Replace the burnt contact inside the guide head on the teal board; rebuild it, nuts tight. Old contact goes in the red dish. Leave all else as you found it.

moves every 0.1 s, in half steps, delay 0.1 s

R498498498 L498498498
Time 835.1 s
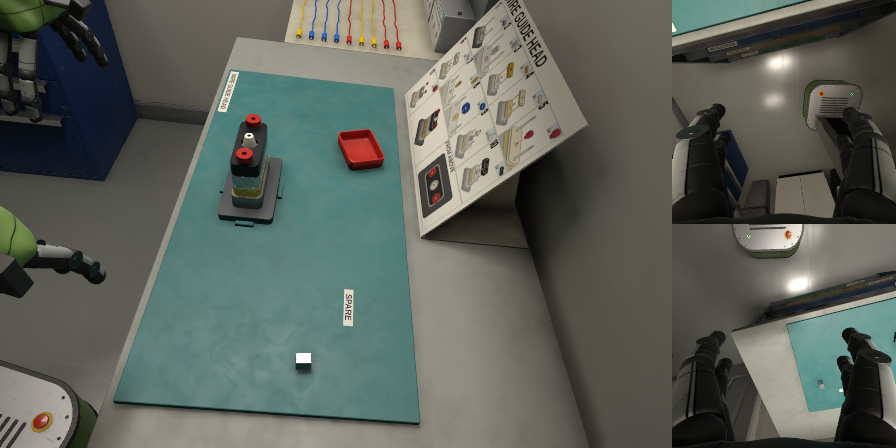C551 R442597294500600500527500596126t518426647i518574647m482574647r482426647e370550271 L411600392500600500473500404126t518574647i518426647m482426647r482574647e351564354

B504500495
B514500481
B527500464
B537499449
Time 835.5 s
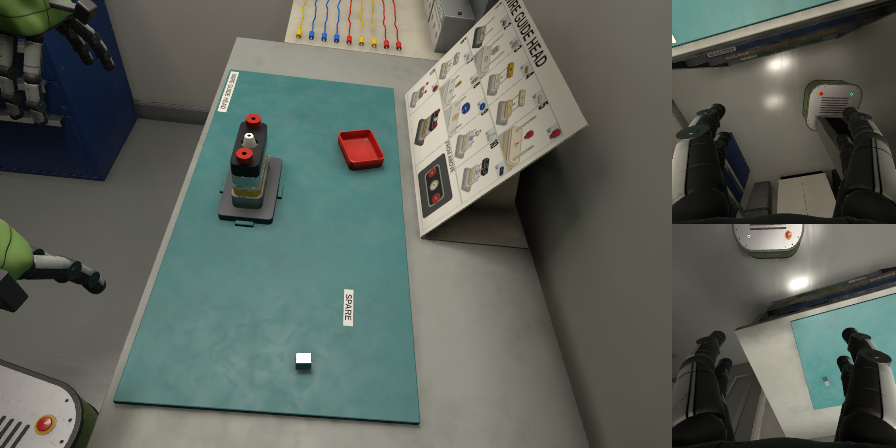C551 R444596289500600499530500595126t518426647i518574647m482574647r482426647e372550269 L417599388500600499470500405126t518574647i518426647m482426647r482574647e354564352

B543498441
B544498440
B540499447
B530499460
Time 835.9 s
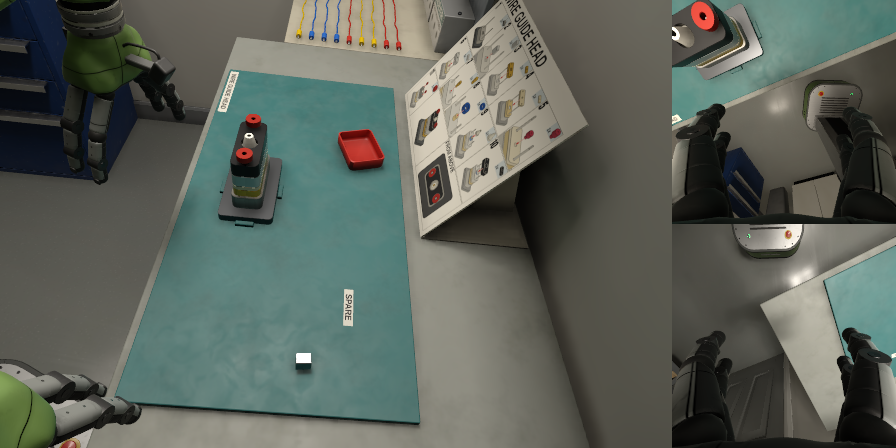C551 R459598260499600500546500589126t518426647i518574647m482574647r482426647e381550254 L448600362499600500454500411126t518574647i518426647m482426647r482574647e377564339

B517499477
hold
hold
hold
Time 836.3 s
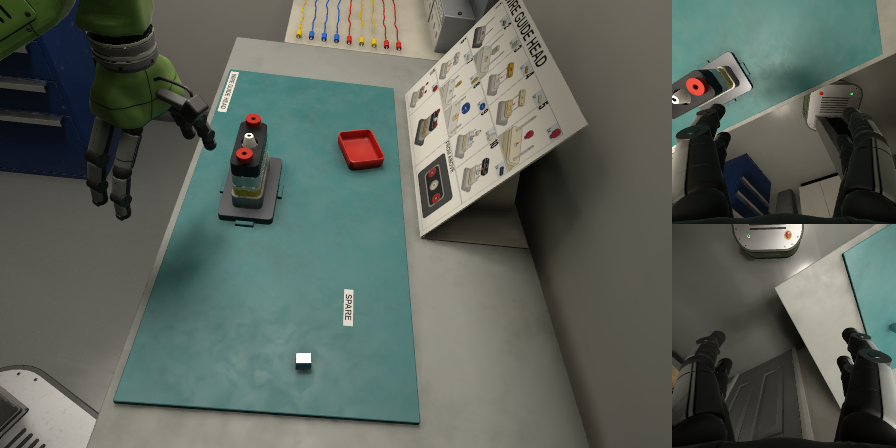C551 R460597249500600500551500586126t518426647i518574647m482574647r482426647e384550246 L456599352500600500449500414126t518574647i518426647m482426647r482574647e387564331

hold
hold
hold
hold
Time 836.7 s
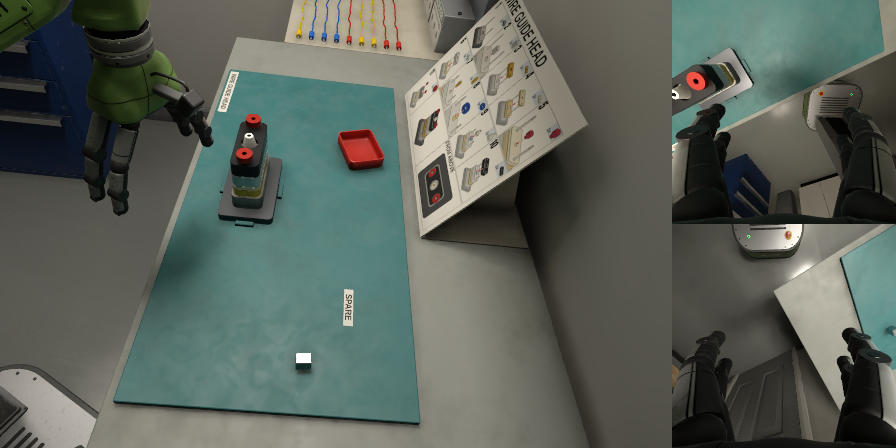C551 R460597250499600500551500586126t518426647i518574647m482574647r482426647e385549246 L456600353500600500449500414126t518574647i518426647m482426647r482574647e387564331

hold
hold
hold
Lt500507497i500493497m500503500r500497500
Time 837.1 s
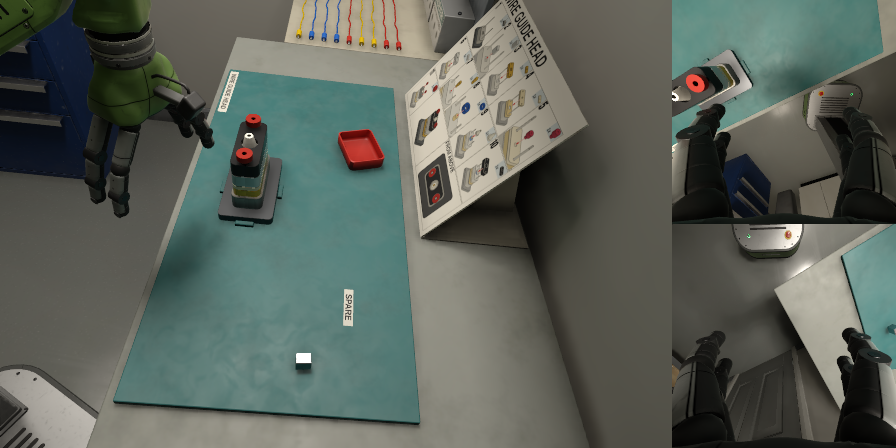C551 R460597250500600500551500586126t518426647i518574647m482574647r482426647e385550246 L455599353500600500449500414126t518574647i518426647m482426647r482574647e387564331

Lt500519489i500481490m500509502r500491502
Lt500523485i500478487m500525506r500475506
Li500479486m500525505r500475505
Li500486489m500525503r500475503
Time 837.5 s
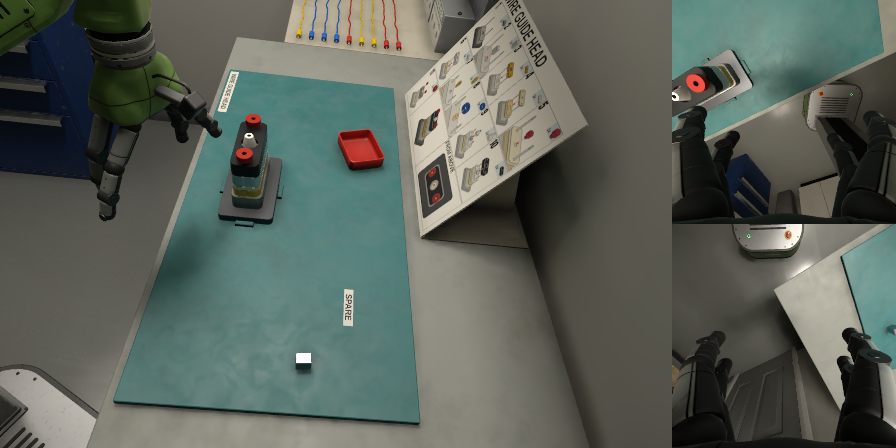C551 R460597250499600500551500586126t518426647i518574647m482574647r482426647e385550246 L456600353500600500449500414126t518595634i518407636m482442651r482558651e387564331

Li500493494m500519500r500481500
Lm500515499r500485499
Lm500511498r500489498
Lm500509497r500491497
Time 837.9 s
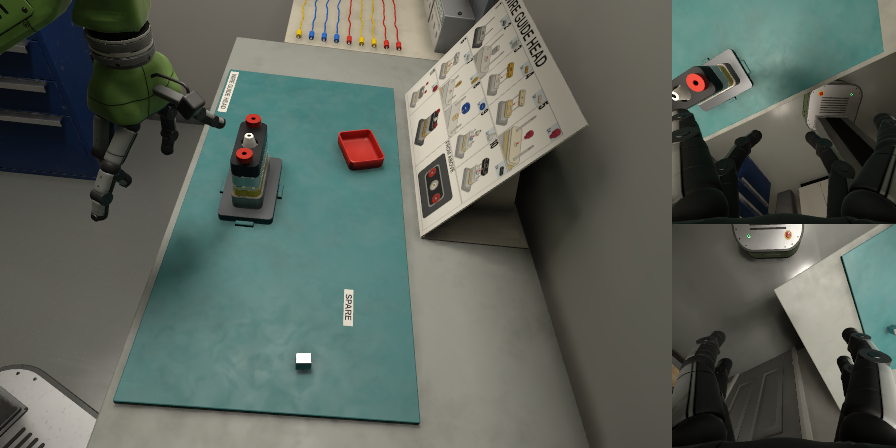C551 R460597250500600500551500586126t518426647i518574647m482574647r482426647e385550246 L455599353500600500449500414126t518599631i518399631m482466651r482534651e387564331

Lm500508497r500492497
Lm500507497r500493497
hold
hold
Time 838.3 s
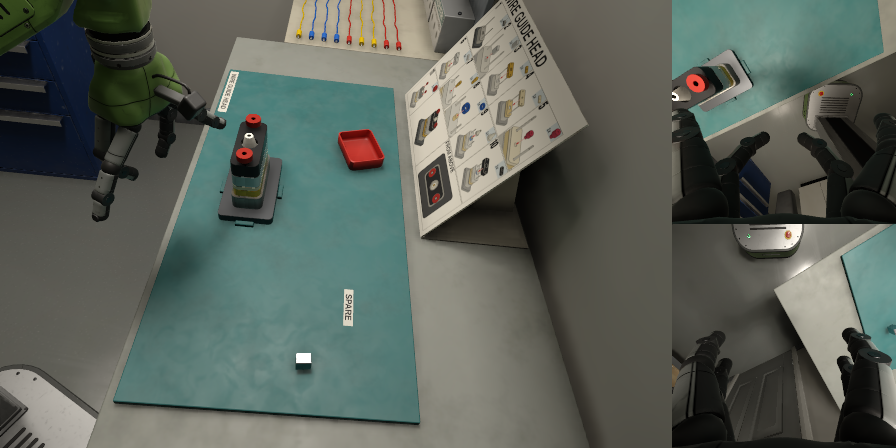C551 R460597250500600500551500586126t518426647i518574647m482574647r482426647e385550246 L456600353500600500449500414126t518599631i518399631m482476648r482524648e387564331

hold
L496498498
L494496499
L496496498
hold
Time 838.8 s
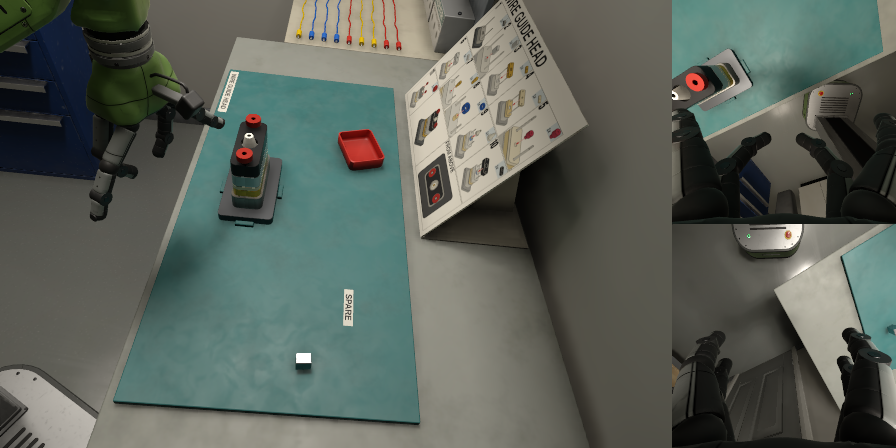C551 R460597250500600500551500586126t518426647i518574647m482574647r482426647e385550246 L455599353500600500449500414126t518599631i518399631m482477647r482523647e387564331

hold
hold
L505498505500522500500i500496496
L512496513500548500500
L516494516500578500500
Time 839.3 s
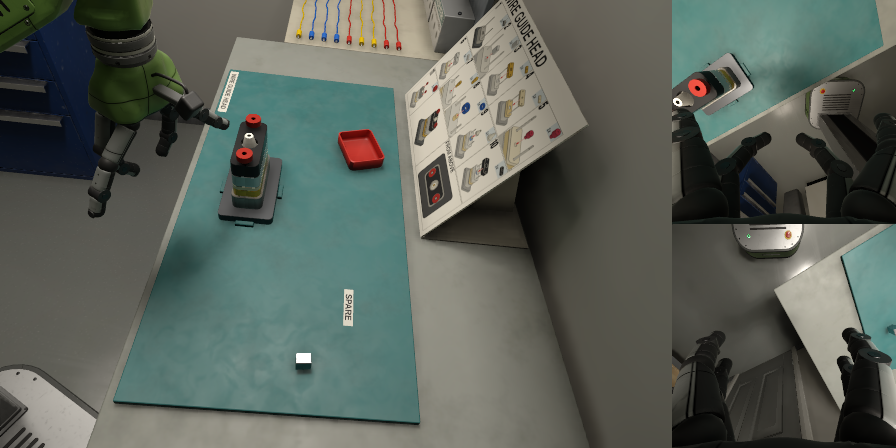C551 R460597250500600500551500586126t518426647i518574647m482574647r482426647e385550246 L456599354499600500440500420126t518599631i518399631m482477647r482523647e387564331

L516494516500600500500e519488508
L516494516500612498500e521496510
L516494516500614498500e523498509
L516494516500614500500e523496509
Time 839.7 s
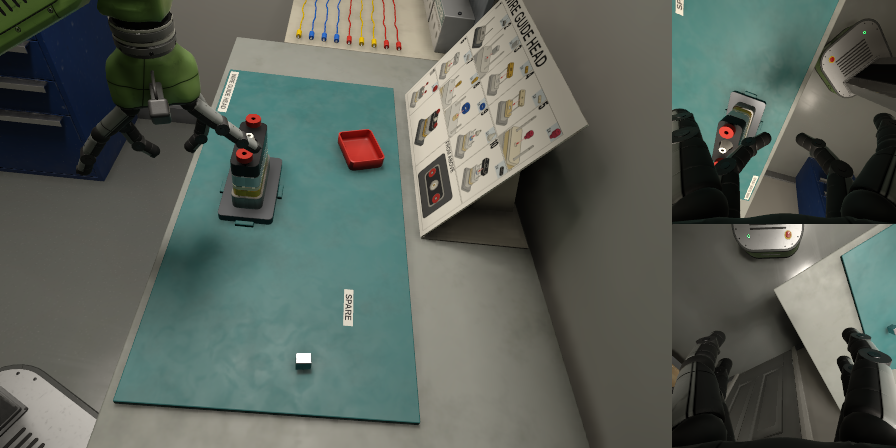C551 R460597250500600500551500586126t518426647i518574647m482574647r482426647e385550246 L460598357500600500402500480126t518599631i518399630m482477647r482523647e391561333

L516494516500614500500e523496509
L516494514500614500500e523496509
L516494514500614498500e523496509
L516494516500614498500e523494509
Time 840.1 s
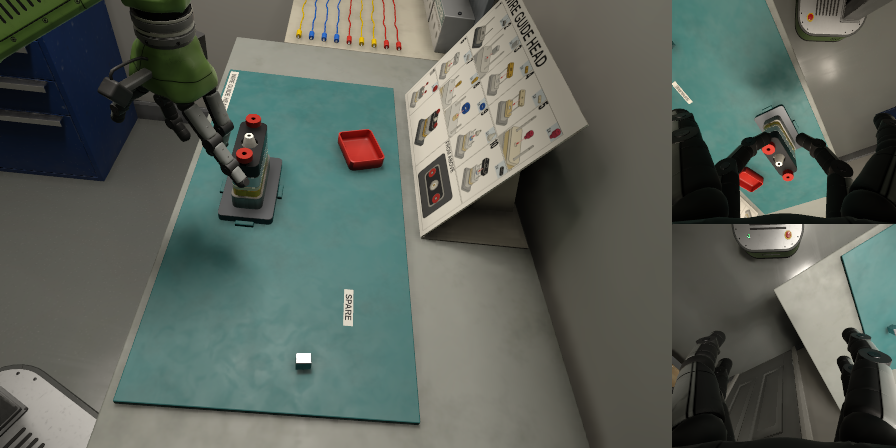C551 R460597250500600500551500586126t518426647i518574647m482574647r482426647e385550246 L465598361499600500419499559126t518599631i518399630m482477647r482523647e396560335

L516496516500614498500e523494509
L516494516500614500500e523494509
L516496516502614500500
L516494516502614498500e521492510
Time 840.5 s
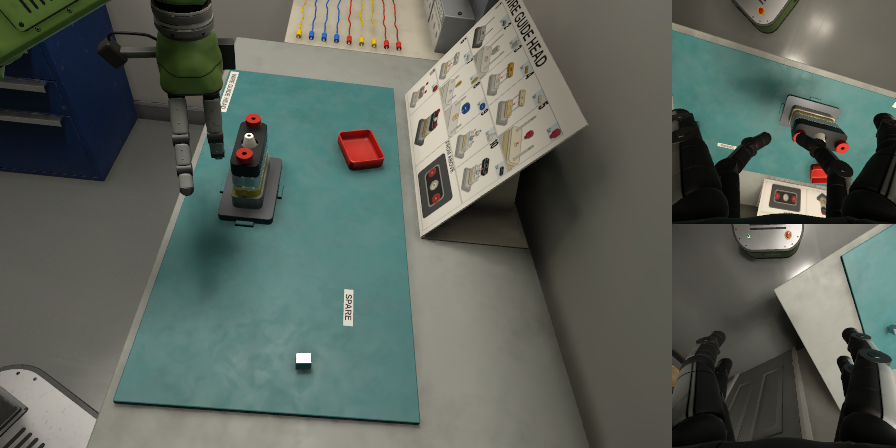C551 R460597250500600500551500586126t518426647i518574647m482574647r482426647e385549246 L469597364499600500490500599126t518599631i518399630m482477647r482523647e400559337

L516494516500614498500e521496510
L516496514500614500500e523496511
L516496514500614498500
L516496516500614498500e519492510
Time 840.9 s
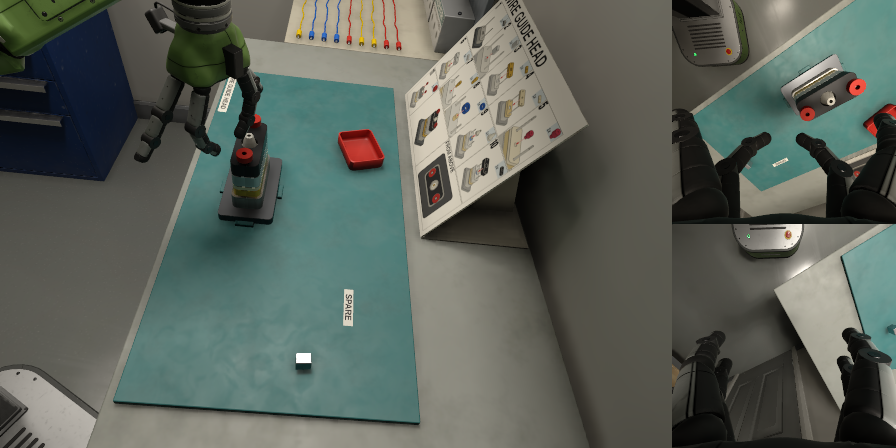C551 R460597250500600500551500586126t518426647i518574647m482574647r482426647e385549246 L473596368499600500567501574126t518599631i518398630m482477647r482523647e405557340

L516496516500614498500e521492510
L516496516500614498500e521492510
L516496516500614498500
L516498516502614498500e519490510
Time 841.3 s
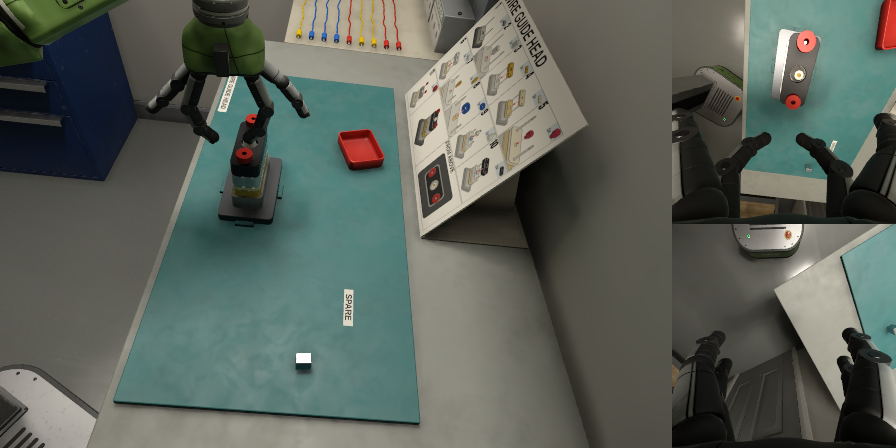C551 R460597250500600500551500586126t518426647i518574647m482574647r482426647e385549246 L477596372499600499600501499126t518599631i518398630m482477647r482523647e409555342

L516498516502614498500
L516498514500614498500
L516498514500608498500e517486510
L514506515500588500500e517498510
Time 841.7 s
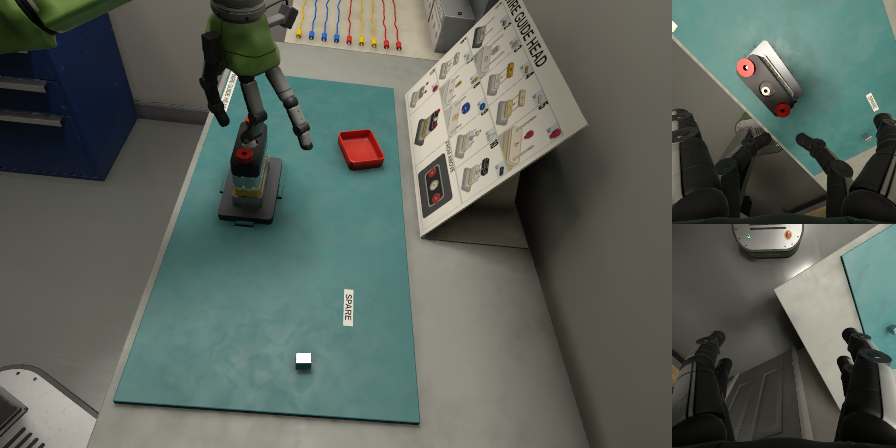C551 R460597250500600500551500586126t518426647i518574647m482574647r482426647e385550246 L481596375499600500567500425126t518599631i518398630m482477647r482523647e412551344

L512510513500564500500
L505506507500534498500
hold
hold
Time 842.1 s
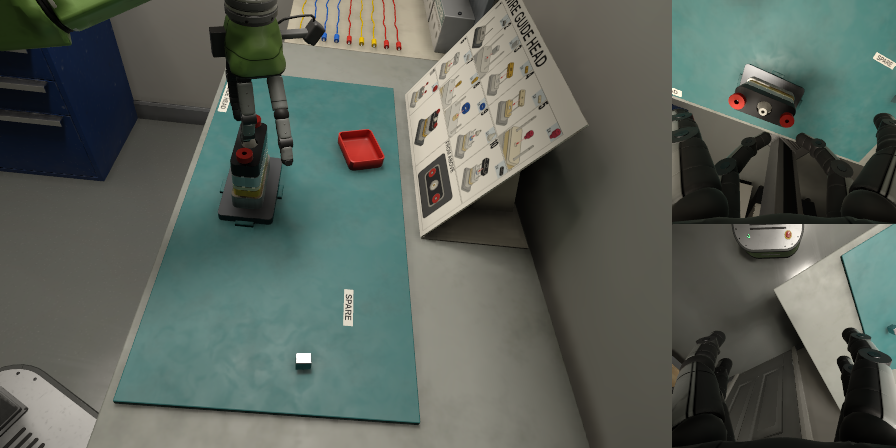C551 R460597250500600500551500586126t518426647i518574647m482574647r482426647e385550246 L484598377499600499533500406126t518599631i518398630m482477647r482523647e415550346

L496496498502500500500
hold
hold
L498514496
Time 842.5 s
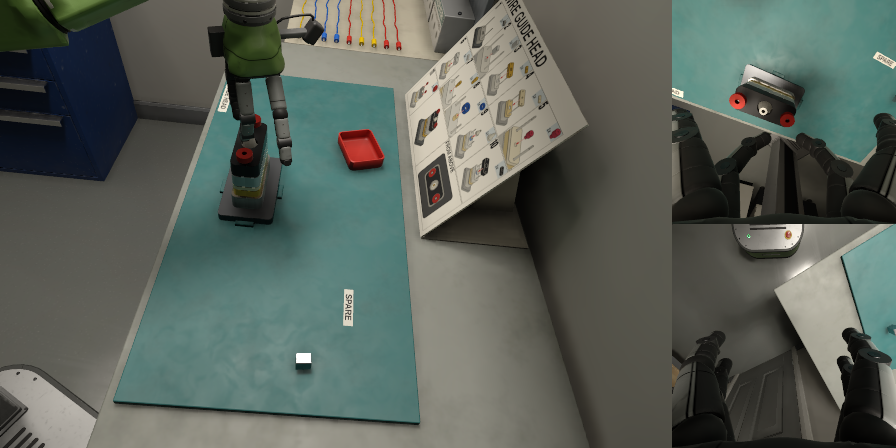C551 R460597250500600500551500586126t518426647i518574647m482574647r482426647e385550246 L484598377499600500533500406126t518599631i518398630m482477647r482523647e415550345

L497530494
L497542492
L497546494
L498542496
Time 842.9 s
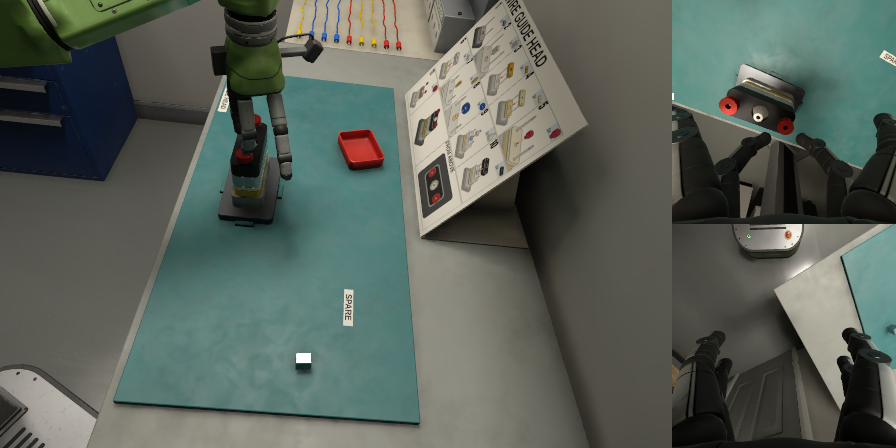C551 R460597250500600500551500586126t518426647i518574647m482574647r482426647e385550246 L484605376499600500533500406126t518599631i518398630m482477647r482523647e414553345

L498530498
L496514498
L496504498
hold
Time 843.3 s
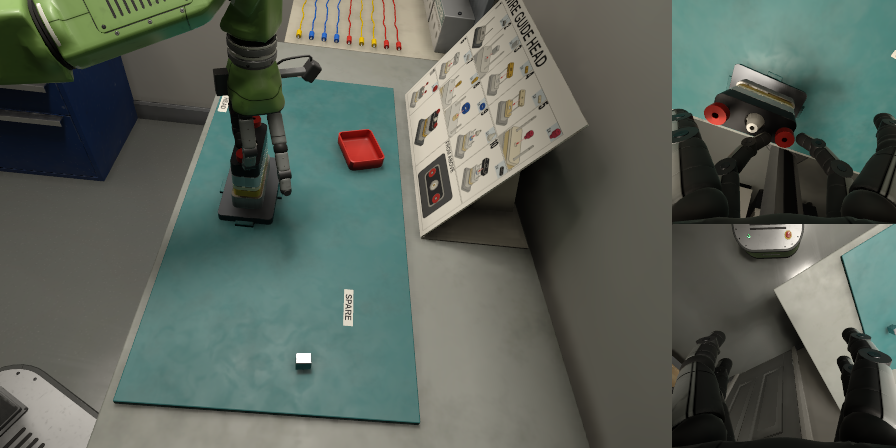C551 R460597250500600500551500586126t518426647i518574647m482574647r482426647e385550246 L484611376499600500533500406126t518599631i518398630m482477647r482523647e414557345

hold
Lm500508500r500492500
Lm500511500r500489500
Lm500510499r500490499
Lm500509499r500488498
